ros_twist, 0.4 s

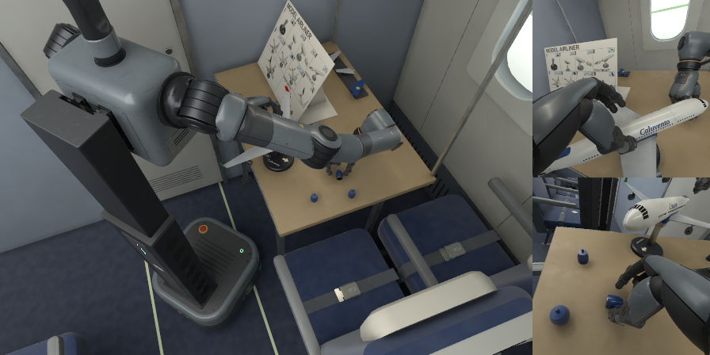R 386 -452 876, -33 -14 -93, -30 95 -4, 22, tips 16 20 124, 26 73 126, 6 44 75, -13 40 66. L 343 -216 1042, 6 -42 -90, -100 3 -8, 56, tips 17 -10 124, 27 -83 125, 6 -83 124, -13 -40 66. Base. Camera -321 -660 1939, 44 33 -84, 52 -85 -6

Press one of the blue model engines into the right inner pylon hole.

right_twist: {linear: {x: -0.007, y: -0.006, z: 0.020}, angular: {x: 0.50, y: -0.86, z: 0.01}}
right_gripper: {position: 0.022}
right_thumb: {thumb_x: 0.000, thumb_y: 0.000, thumb_z: 0.000}
right_index: {index_x: 0.000, index_y: 0.000, index_z: 0.000}
right_middle: {middle_x: 0.000, middle_y: 0.000, middle_z: 0.000}
right_ring: {ring_x: 0.000, ring_y: 0.000, ring_z: 0.000}
left_twist: {linear: {x: 0.000, y: 0.000, z: 0.000}, angular: {x: 0.00, y: 0.00, z: 0.00}}
left_gripper: {position: 0.056}
left_thumb: {thumb_x: 0.000, thumb_y: 0.000, thumb_z: 0.000}
left_index: {index_x: 0.000, index_y: 0.000, index_z: 0.000}
left_middle: {middle_x: 0.000, middle_y: 0.000, middle_z: 0.000}
left_ring: {ring_x: 0.000, ring_y: 0.000, ring_z: 0.000}
cmd_vel: {linear: {x: 0.000, y: 0.000}, angular: {z: 0.000}}
